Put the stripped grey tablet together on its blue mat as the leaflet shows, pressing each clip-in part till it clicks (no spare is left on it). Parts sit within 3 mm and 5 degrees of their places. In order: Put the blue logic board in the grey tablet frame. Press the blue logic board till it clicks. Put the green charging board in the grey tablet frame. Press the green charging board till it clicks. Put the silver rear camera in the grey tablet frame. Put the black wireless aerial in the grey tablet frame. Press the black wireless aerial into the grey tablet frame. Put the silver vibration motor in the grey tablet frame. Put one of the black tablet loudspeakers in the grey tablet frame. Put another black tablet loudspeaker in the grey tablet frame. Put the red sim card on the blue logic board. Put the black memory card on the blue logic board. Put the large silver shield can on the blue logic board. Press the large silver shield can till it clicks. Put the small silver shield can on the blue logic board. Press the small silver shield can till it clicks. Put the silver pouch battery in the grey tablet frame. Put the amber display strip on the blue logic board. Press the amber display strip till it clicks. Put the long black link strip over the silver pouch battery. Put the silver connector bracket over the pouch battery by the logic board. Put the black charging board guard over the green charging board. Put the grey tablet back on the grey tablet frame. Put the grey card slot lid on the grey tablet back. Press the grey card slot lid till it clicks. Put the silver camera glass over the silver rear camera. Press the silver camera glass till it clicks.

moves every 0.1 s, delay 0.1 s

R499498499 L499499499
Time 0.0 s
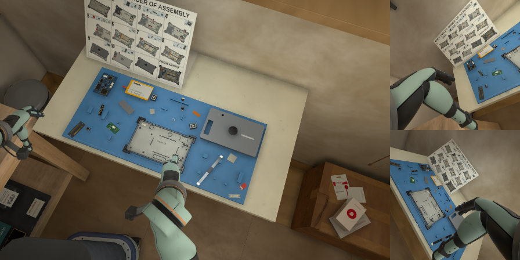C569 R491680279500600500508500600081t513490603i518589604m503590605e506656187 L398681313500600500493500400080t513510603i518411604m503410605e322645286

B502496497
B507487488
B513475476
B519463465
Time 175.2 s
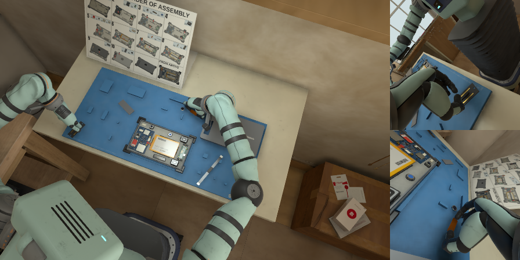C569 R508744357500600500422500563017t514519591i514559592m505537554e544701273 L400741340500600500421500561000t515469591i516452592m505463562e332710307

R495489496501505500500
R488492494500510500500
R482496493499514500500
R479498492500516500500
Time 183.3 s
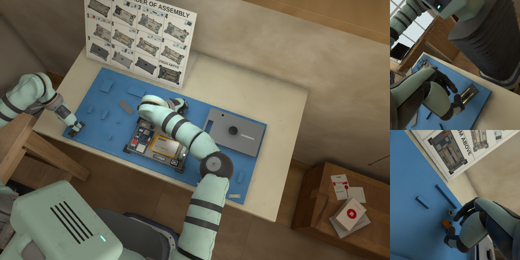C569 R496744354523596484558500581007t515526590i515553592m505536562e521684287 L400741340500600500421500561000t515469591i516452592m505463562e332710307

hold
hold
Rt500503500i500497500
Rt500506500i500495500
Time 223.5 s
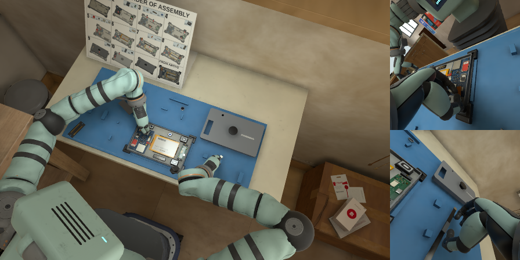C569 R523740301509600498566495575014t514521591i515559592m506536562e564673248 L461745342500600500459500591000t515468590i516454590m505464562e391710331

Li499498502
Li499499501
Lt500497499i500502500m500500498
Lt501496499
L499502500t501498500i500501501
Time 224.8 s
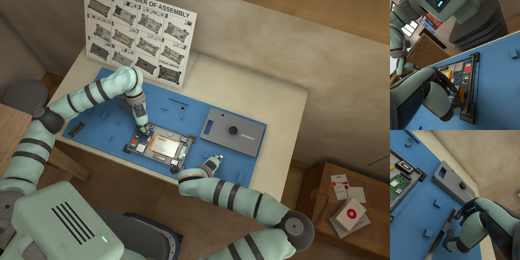C569 R523740301509600498566495575014t514521591i515559592m506536562e564673248 L461742342500600500459500591000t515470590i515451592m505464562e391708331

L499499499500483500500i500497500
L499499499500473500500t500503500
L498499499500465500500e473514494
L498499499500460499500
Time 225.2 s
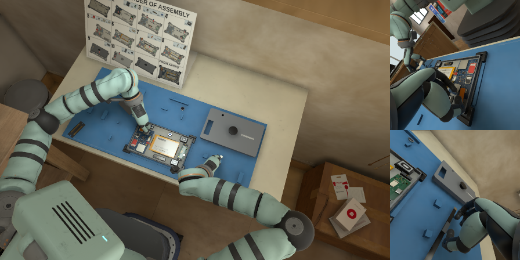C569 R523740301509600498566495575014t514521591i515559592m506536562e564673248 L461742342499600500438499579004t515473591i515449592m505464562e385711331

L498499499500457499500
L499499499500456499500
L499499499500456500500e478502493
L499499499500457500500
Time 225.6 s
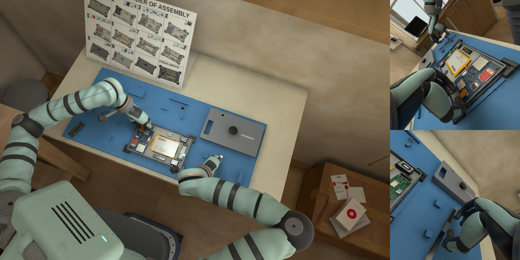C569 R523740301509600498566495575014t514521591i515559592m506536562e564673248 L461742342500600500403500526005t515473590i515448592m505464562e372714328

L499499499501457499500
L499499499501457499500e497499500
L499499499500457500500
L499499499500456500500
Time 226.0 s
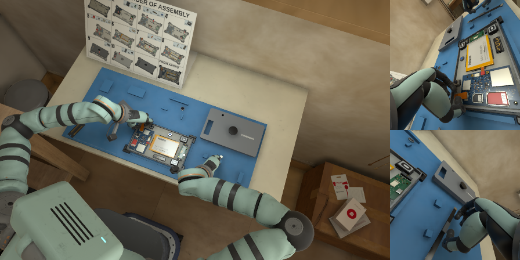C569 R523740301509600498566495575014t514521591i515559592m506536562e564673248 L460742342500600500411500454005t515474590i515448592m505464562e367713327

L499499499500456500500
L500499499500459500500
L500498499500463501500
L499498499501471501500
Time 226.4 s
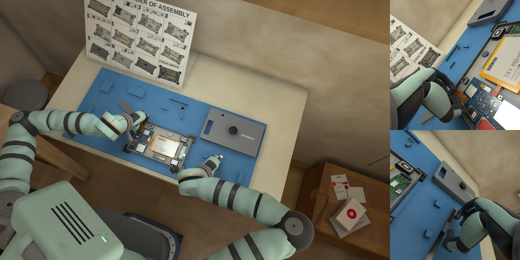C569 R523740301509600498566495575014t514521591i515559592m506536562e564673248 L460743342501600500450500413005t515474590i515448592m505464562e374710330

L499499499501481501500
L499499500500491501500
hold
hold
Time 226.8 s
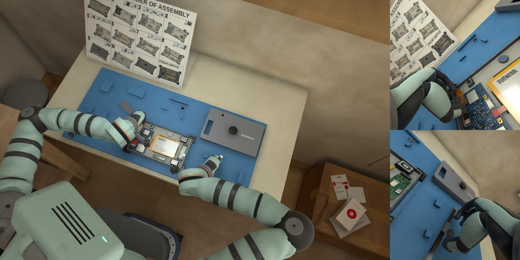C569 R523740301509600498566495575014t514521591i515559592m506536562e564673248 L460742343500600500479500402005t515474590i515448592m505464562e381707331

L499501497
L499504496
L499504497
L499503499
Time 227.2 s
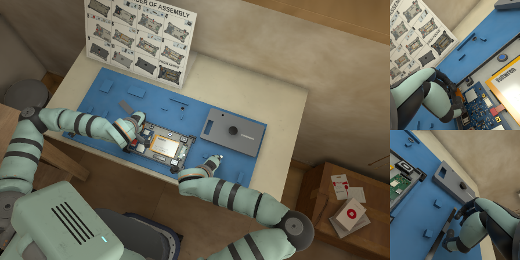C569 R523740301509600498566495575014t514521591i515559592m506536562e564673248 L460744342500600500479500402005t515474590i515448592m505464562e381708331

Le500507498
L499500499500501500500
L499500499500505500500i499499500
L499500500500508500500
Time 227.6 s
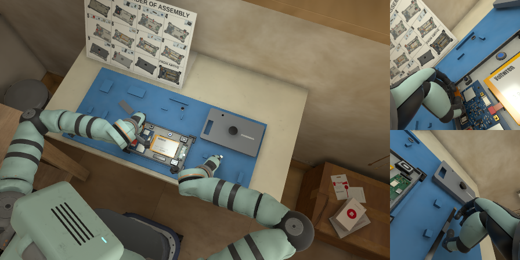C569 R523740301509600498566495575014t514521591i515559592m506536562e564673248 L460744342500600500477500403005t515473590i515448591m505464562e380710331

L499500500500510500500
L499500500500509500500t500500501i499499501
L499500499500506500500
hold
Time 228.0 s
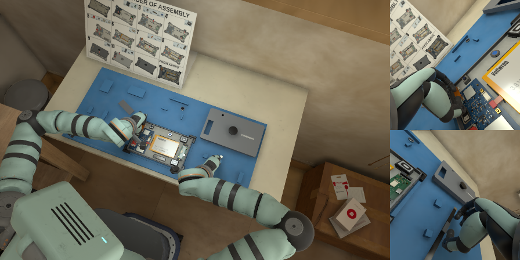C569 R523740301509600498566495575014t514521591i515559592m506536562e564673248 L460744342500600500465500406005t515473590i515448591m505464562e378711330

L499502499
L499505499i500499502
L499507499499499500500i499498502
L499508500
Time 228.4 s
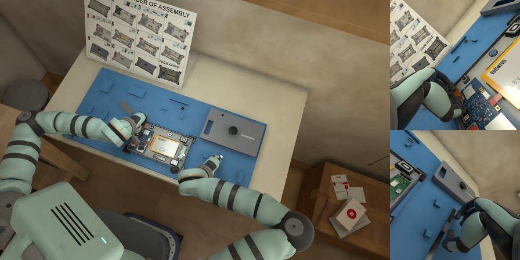C569 R523740301509600498566495575014t514521591i515559592m506536562e564673248 L460745342500600501464501407005t515473590i515448591m505464562e377711330

hold
hold
Li500500501
L499507500t500497499i500502499m500500498
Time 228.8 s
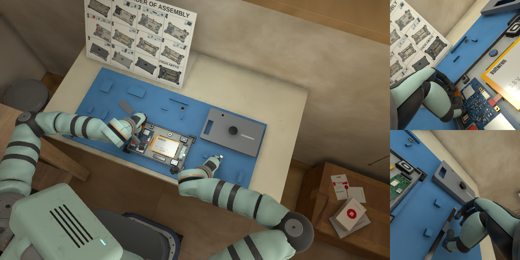C569 R523740301509600498566495575014t514521591i515559592m506536562e564673248 L460745342501600501465501406005t515473590i515448590m505464562e377712330

L499502500t501495499i501504499m500500497
L499497499
L498492499t500497499m500500497
L498488498t499504501i499497502m500500503
